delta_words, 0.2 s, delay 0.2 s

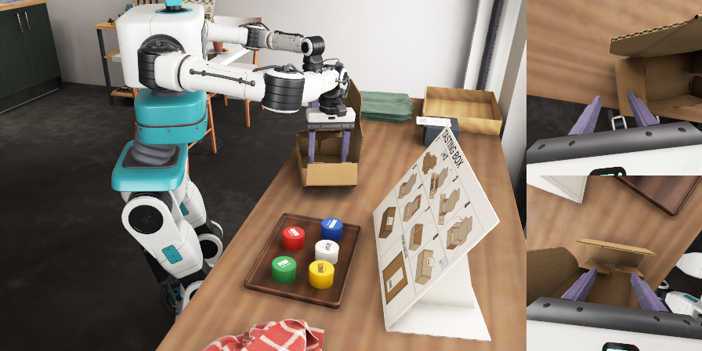R 178 607 1220, -1 100 0, -100 -1 -3, 80. L 165 590 1493, 4 99 -10, 3 -10 -99, 63. Base. Camera 685, -1 47 88, 100 1 0

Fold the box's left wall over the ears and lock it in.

R left 2 down 10 near 2 tipleft 1 open 1 L right 3 down 11 near 46 tipnear 12 cw 1 tipright 2 B500500500
